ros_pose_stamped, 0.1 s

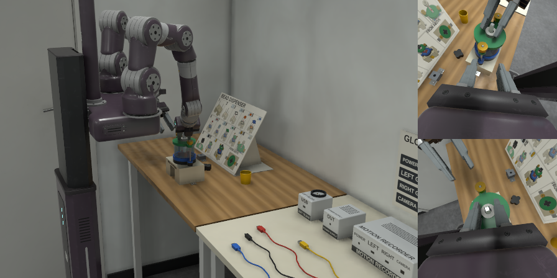R 315 84 180, 13 70 -71, 98 -18 0, 30. L 282 196 185, 20 -74 -64, -97 -26 0, 44. Base. Camera -436 -1794 803, 40 87 -30, 91 -42 0
right_pose: {position: {x: 0.3150, y: 0.0839, z: 0.1797}, orientation: {x: -0.709, y: -0.591, z: -0.295, w: 0.246}}
right_gripper: {position: 0.0302}
left_pose: {position: {x: 0.2820, y: 0.1958, z: 0.1854}, orientation: {x: 0.719, y: -0.551, z: 0.338, w: 0.258}}
left_gripper: {position: 0.0443}
base: {forward: 0.0000, left: 0.0000, turn_left: 0.000}

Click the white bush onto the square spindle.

right_pose: {position: {x: 0.3139, y: 0.0842, z: 0.1695}, orientation: {x: -0.713, y: -0.591, z: -0.289, w: 0.243}}
right_gripper: {position: 0.0000}
left_pose: {position: {x: 0.2825, y: 0.1960, z: 0.1856}, orientation: {x: 0.719, y: -0.550, z: 0.337, w: 0.258}}
base: {forward: -0.0001, left: 0.0000, turn_left: 0.000}
